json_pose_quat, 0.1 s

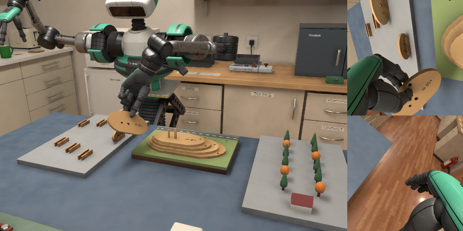R 431 -392 323, 0 0 -100, 100 0 0, 96, tips 15 -12 123, 21 106 124, 4 106 125, -13 107 122, -28 104 102. L 618 244 141, 68 -4 -73, 53 71 46, 2, tips 17 -46 122, 21 -64 126, 3 -63 126, -10 -40 66, -21 -39 60. Base. Camera 1371 673 453, -87 -34 -35, -36 93 -2
{"right": {"position": [0.431, -0.392, 0.323], "rotation": [0.003, 0.707, 0.707, -0.001], "gripper": 0.096, "thumb": [0.015, -0.012, 0.123], "index": [0.021, 0.106, 0.124], "middle": [0.004, 0.106, 0.125], "ring": [-0.013, 0.107, 0.122], "little": [-0.028, 0.104, 0.102]}, "left": {"position": [0.618, 0.244, 0.141], "rotation": [0.347, 0.362, 0.856, 0.123], "gripper": 0.002, "thumb": [0.017, -0.046, 0.122], "index": [0.021, -0.064, 0.126], "middle": [0.003, -0.063, 0.126], "ring": [-0.010, -0.040, 0.066], "little": [-0.021, -0.039, 0.060]}, "base": [0.000, 0.000, 0.000]}

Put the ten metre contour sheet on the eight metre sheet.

{"left": {"position": [0.601, 0.271, 0.145], "rotation": [0.383, 0.431, 0.797, 0.179], "gripper": 0.000, "thumb": [0.016, -0.058, 0.116], "index": [0.021, -0.057, 0.124], "middle": [0.003, -0.058, 0.124]}}
